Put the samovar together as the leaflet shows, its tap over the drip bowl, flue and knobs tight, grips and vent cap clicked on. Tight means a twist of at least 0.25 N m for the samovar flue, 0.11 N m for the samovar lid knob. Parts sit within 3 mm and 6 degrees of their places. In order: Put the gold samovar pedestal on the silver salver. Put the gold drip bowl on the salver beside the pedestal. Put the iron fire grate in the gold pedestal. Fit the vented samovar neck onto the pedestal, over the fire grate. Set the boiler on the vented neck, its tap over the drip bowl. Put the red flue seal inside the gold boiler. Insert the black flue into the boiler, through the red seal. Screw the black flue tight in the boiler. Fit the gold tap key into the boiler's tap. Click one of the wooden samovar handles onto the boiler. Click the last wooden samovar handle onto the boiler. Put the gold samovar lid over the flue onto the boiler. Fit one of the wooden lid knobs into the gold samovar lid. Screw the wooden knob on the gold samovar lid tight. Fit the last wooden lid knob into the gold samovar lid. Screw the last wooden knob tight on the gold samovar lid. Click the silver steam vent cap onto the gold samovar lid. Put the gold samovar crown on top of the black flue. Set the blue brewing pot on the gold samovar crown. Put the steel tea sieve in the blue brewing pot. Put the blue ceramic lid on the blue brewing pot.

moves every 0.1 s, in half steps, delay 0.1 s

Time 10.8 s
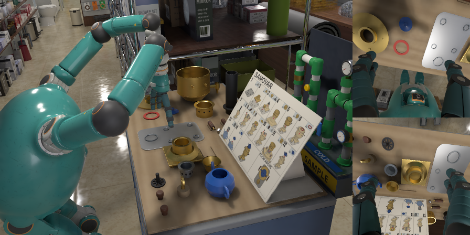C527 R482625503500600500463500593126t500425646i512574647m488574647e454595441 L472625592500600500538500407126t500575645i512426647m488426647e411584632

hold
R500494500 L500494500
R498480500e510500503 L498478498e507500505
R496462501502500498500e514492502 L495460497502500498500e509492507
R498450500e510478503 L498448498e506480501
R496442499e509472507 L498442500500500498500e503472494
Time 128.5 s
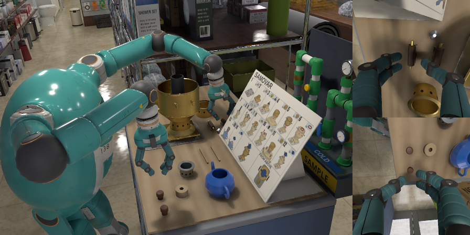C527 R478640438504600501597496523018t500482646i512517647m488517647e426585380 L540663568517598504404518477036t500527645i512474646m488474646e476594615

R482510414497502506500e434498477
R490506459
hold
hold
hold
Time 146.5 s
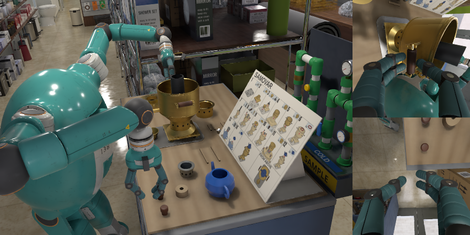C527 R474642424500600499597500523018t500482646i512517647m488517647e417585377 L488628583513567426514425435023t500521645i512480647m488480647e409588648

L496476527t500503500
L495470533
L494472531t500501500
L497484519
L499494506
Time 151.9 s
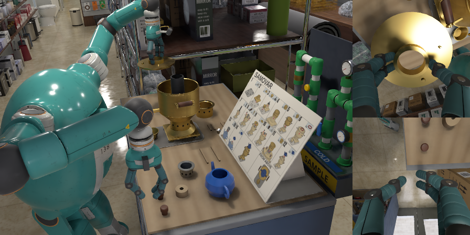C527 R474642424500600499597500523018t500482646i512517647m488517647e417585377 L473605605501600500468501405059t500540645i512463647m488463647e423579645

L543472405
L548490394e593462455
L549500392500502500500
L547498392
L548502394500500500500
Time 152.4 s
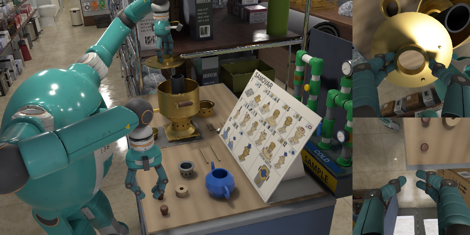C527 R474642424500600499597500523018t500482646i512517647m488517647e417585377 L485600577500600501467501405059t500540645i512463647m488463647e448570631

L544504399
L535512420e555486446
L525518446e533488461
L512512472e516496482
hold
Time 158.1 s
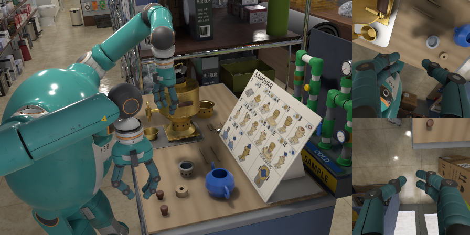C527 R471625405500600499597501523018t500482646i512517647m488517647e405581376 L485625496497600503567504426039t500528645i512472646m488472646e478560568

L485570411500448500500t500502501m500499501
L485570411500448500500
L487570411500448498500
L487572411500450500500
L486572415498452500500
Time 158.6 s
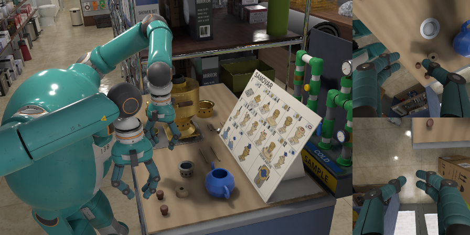C527 R471625405500600499597501523018t500482646i512517647m488517647e405581376 L481642474496600503592505461042t500530646i512470647m488471647e478567542

L487570421498454498500
L489566439500464498500
L492562459500476500500
L497538480498488500500
L499512494
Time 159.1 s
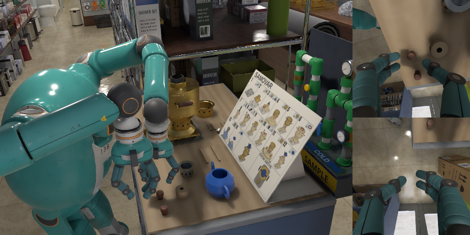C527 R471625404500600499597501523018t500482646i512517647m488517647e405581376 L478660457495600501600505494042t500530646i512471647m488471647e475578527

hold
L500500502
hold
hold
L500514500t500495500i500506500m500506500
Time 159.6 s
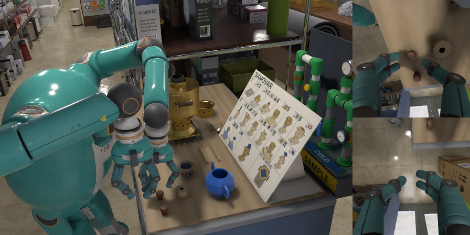C527 R471625405500600499597500523018t500482646i512517647m488517647e405581376 L478661457495600500600505494042t500530646i512470647m488471647e475578527

L502528500
L502536500t500495500i500506500m500506500
L500532500t500495500i500506500m500506500
L500518500t500495500i500506500m500506500
L500506500t500495500i500506500m500506500
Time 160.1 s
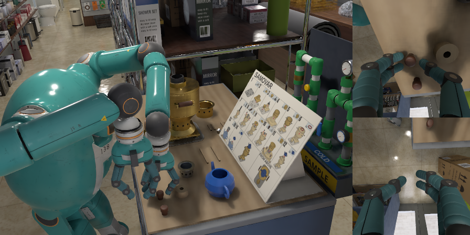C527 R471625405500600499597501523018t500482646i512517647m488517647e405581376 L479668457495600500600505494026t500522646i512479647m488479647e475582526

Lt500495500i500506500m500506500
Lt500495500i500506500m500506500
Lt500495500i500506500m500506500
Lt500499499i500502499m500502499
Lt500493497i500506497m500505497
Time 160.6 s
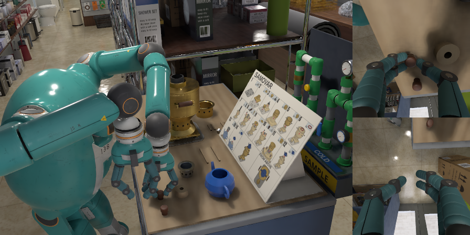C527 R471625405500600499597500523018t500482646i512517647m488517647e405581376 L479668457495600500600505494016t500518646i512485648m488485647e475582526

Lt500487495i500510496m500510496
Lt500483493i500513495m500512495
hold
Lm500512495
hold
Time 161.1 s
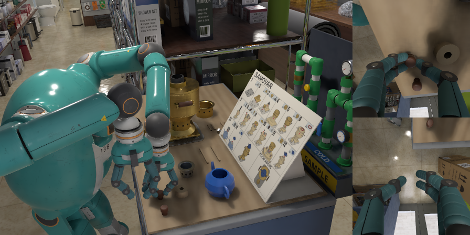C527 R471625405500600499597500523018t500482646i512517647m488517647e405581376 L479668457495600500600505494013t500516645i512486647m488486646e475582526

L500496502
L500474512500498500500
L498450527500494500500
L495438551500490500500
L492434576500488500500
L492430590500486502500e500426587
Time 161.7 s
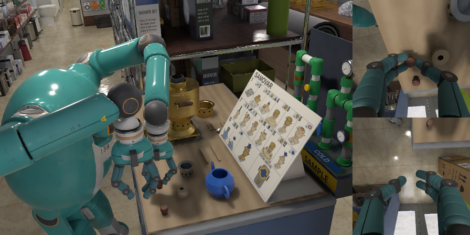C527 R471625404500600499597500523018t500482646i512517647m488517647e405581376 L478658465495600500600505499013t500516645i512486647m488486646e477570537

L493428596502486502500
L493428596502484502500
L492432598502484502500
L492430598500484500500
L492428598500484500500
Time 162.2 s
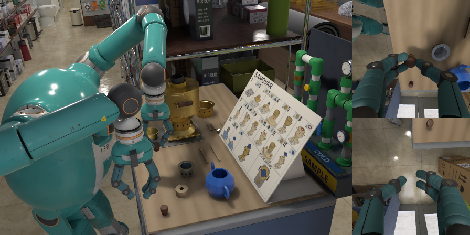C527 R471625404500600499597500523018t500482646i512517647m488517647e405581376 L476636494496600498599505515013t500516645i512486647m488486646e473553565

L492428598502484502500
L492428598502484502500
L494428598502484502500
L494430598502484502500
L494434598502486502500e445494595
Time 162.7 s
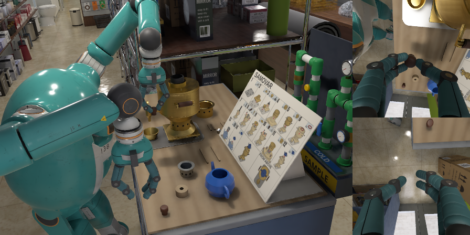C527 R471625405500600499597500523018t500482646i512517647m488517647e405581376 L474617521495600498595505530013t500516645i512486647m488486646e462547595

L496440602502486500500
L501456607502484500500
L508472612502484502500
L524488612502484502500
L541498607502484500500
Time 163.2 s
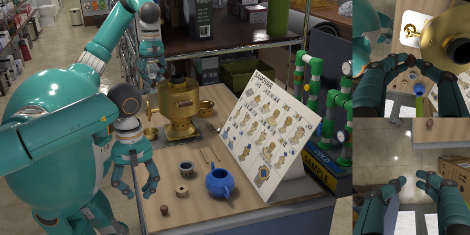C527 R471625405500600499597500523018t500482646i512517647m488517647e405581376 L474607547496600497591505542013t500516645i512486647m488486646e448554620

L560502595502484500500e476534546
L570504583502486502500
L563512562502488500500
L547520544502492500500
L525514523502496500500
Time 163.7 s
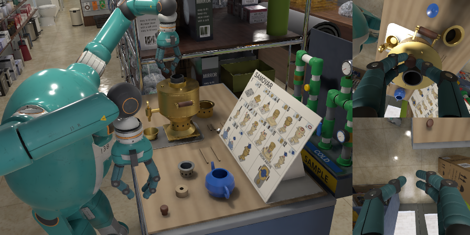C527 R471625405500600499597501523018t500482646i512517647m488517647e405581376 L490609570496600497584505553013t500516645i512486647m488486646e445561628

hold
hold
L500500500
L500502500500500498500
L500508502499500496500
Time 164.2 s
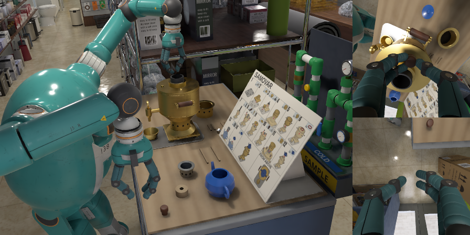C527 R471625404500600499597500523018t500482646i512517647m488517647e405581376 L491610571496600497584505554013t500516645i512486647m488486646e445562628

L500512502499500494500
L500516502
L500516500
hold
L500502500
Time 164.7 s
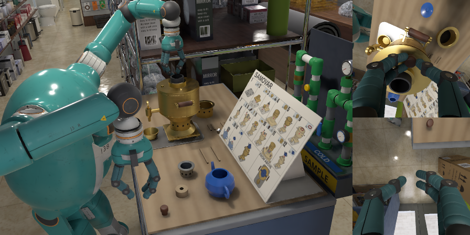C527 R471625405500600499597500523018t500482646i512517647m488517647e405581376 L492613571499600497584503554013t500516645i512486647m488486646e445563629

hold
hold
L498502498501548496500
L496502499503596490500e495504505
L496502499502612486500
L494502499500614486500m500511496
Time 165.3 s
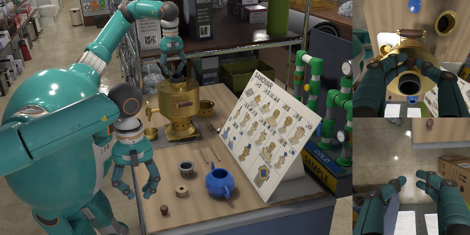C527 R471625404499600499597501523018t500482646i512517647m488517647e405581376 L491613571504600498600496502013t500516645i512486646m488487646e444564631

L496502499499616492500
L498502498500616498500e499506504
L500502498500616498500
L500502498500616498500
L500502498500614500500
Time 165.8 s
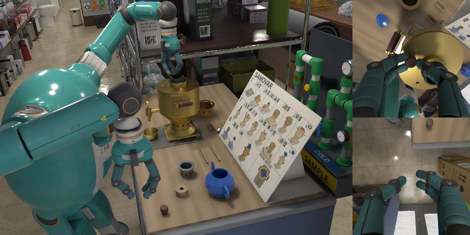C527 R471625405500600499597500523018t500482646i512517647m488517647e405581376 L491613570503600493548492413013t500517645i512487646m488487646e444567632

L500502498500614500500e509500495
L500502498500616500500t500483492i500511496m500509497
L498502498500616500500
L498502498498614500500
L498502498498614500500e513498490
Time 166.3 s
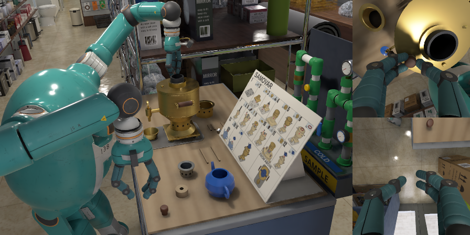C527 R471625405500600499597501523018t500482646i512517647m488517647e405581376 L491613570496600495446493416013t500516645i512487646m488487646e448568631

R500500500 L498502498500616500500
L498502498500616500500
L498502498500614502500
L498502498500606502500e511500492
L498502498500568502500
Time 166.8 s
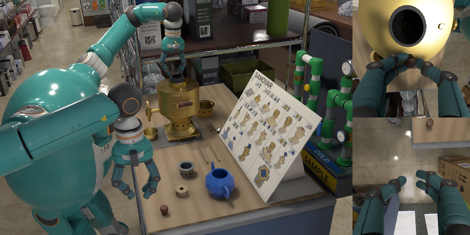C527 R471625405500600499597501523018t500482646i512517647m488517647e405581376 L491613570494600502400494505013t500516645i512486646m488486646e451568629

hold
hold
hold
L498502498500496502500t500491497i500506498m500505499
L498502498500492502500t500499500i500501500m500501500
L498500498500490500500t500502500i500499500m500499500
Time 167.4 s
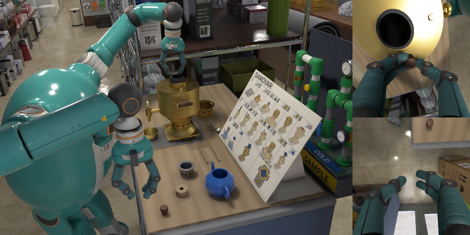C527 R471625405500600499597501523018t500482646i512517647m488517647e405581376 L491613570494600502401494514014t500517645i512486646m488486646e451568628

L498500498500490500500t500503500i500497500m500497500
L498496498500490502500t500503500i500496500m500497500
L498494500500484502500
L500490500500450500500i500498500m500499500
L500488500500412500500
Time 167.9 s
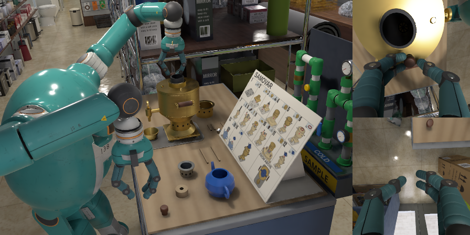C527 R471625405500600499597501523018t500482646i512517647m488517647e405581376 L490612570493600502400493500022t500520646i512482646m488482647e451567628

L502492500500394500500e485494506
L502498502500392500500i500499500m500499500e485494506
L500500500500392500500i500498500
L500500500500392500500t500501500m500498500
L500502502500394500500
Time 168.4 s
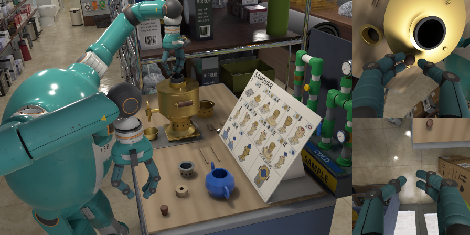C527 R471625405500600499597500523018t500482646i512517647m488517647e405581376 L490611570495600494454493412023t500521646i512480646m488481647e447567630

L500500502500394500500e481494507
L500500500500392500500
L500498500500392500500
L500498500500392500500
L500500500500392500500
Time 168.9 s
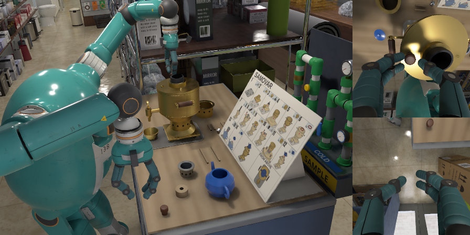C527 R471625405500600499597500523018t500482646i512517647m488517647e405581376 L491611570502600492542492409025t500521646i512480646m488480647e444566632

L500502500500392500500e494490497
L500502500500392500500
L498504500500392500500
L500508502500392500500
L500508502500394500500e501486490
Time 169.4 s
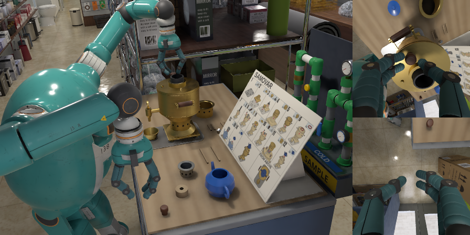C527 R471625404500600499597500523018t500482646i512517647m488517647e405581376 L491611570508600497599492488025t500521646i512480646m488480647e443564631

L498510500500400500500
L498506498500438500500
L500502500500478500500
hold
hold
